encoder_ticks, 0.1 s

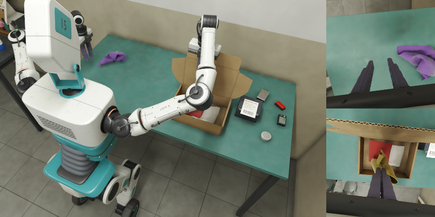R joints 138 54 -114 74 -68 113 -160, 452 -415 290, 0 0 -100, -4 -100 0, 3. L joints 109 51 -99 90 102 -96 -47, 494 296 128, 0 0 -100, 100 7 0, 39. Torso joints 259. Base. Camera -360 -579 1018, 58 25 -77, 40 -91 1
3623,2664,747,2885,1273,3335,229,3,3293,2624,922,3073,3211,954,1517,39,259,0,0,2048

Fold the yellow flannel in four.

3642,2629,737,2881,1308,3337,248,0,3293,2624,922,3072,3212,954,1517,39,258,0,0,2048
